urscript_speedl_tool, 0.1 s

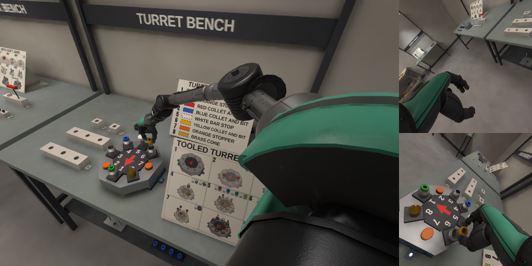R -208 526 625, 1 100 1, -91 0 40, 10, tips 15 29 124, 15 63 125, 6 45 63, -10 43 56, -22 41 51. L -607 232 -119, 0 100 -1, 79 -1 -62, 43, tips 15 -17 125, 24 -76 125, 6 -76 125, -10 -41 66, -22 -39 59. Base. Head -51 38. Camera 680, 0 62 79, 100 0 0

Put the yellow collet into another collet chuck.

speedl(in_tool([0.002, -0.004, 0.024, 0.00, 0.00, 0.00]), a=5) # right
rq_move(255) # right
set_thumb([0.000, 0.000, 0.000]) # right
set_index([0.000, 0.000, 0.000]) # right
set_middle([0.000, 0.000, 0.000]) # right
set_ring([0.000, 0.000, 0.000]) # right
set_little([0.000, 0.000, 0.000]) # right
speedl(in_tool([0.000, 0.000, 0.000, 0.00, 0.00, 0.00]), a=5) # left
rq_move(140) # left
set_thumb([0.000, 0.000, 0.000]) # left
set_index([0.000, 0.000, 0.000]) # left
set_middle([0.000, 0.000, 0.000]) # left
set_ring([0.000, 0.000, 0.000]) # left
set_little([0.000, 0.000, 0.000]) # left
set_base([0.000, 0.000, 0.00])
set_head([0.00, 0.00])
